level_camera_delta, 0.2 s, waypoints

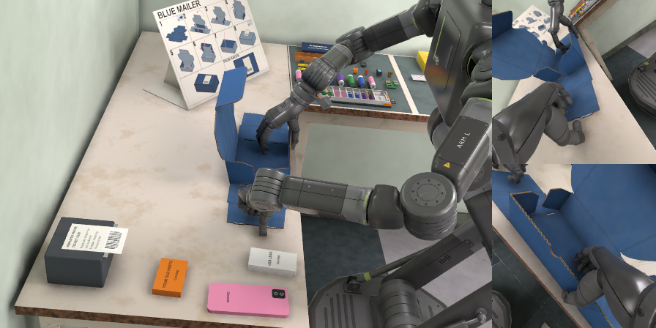R 168 855 1397, 8 100 2, -96 8 -27, 60, tips 16 12 124, 21 93 124, 4 79 125, -12 79 121, -27 81 109. L 110 875 1087, -1 100 9, 11 9 -99, 22, tips 17 -21 107, 17 -73 108, 6 -43 74, -10 -40 66, -22 -39 60. Base. Camera 1694, 5 55 83, 100 -9 0

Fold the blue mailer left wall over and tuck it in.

R506515503503500494485t500503500i500493501m500500500r500500500l500500500 L500507504500500500501t500500500i500500500m500500500r500500500l500499500 B500500500
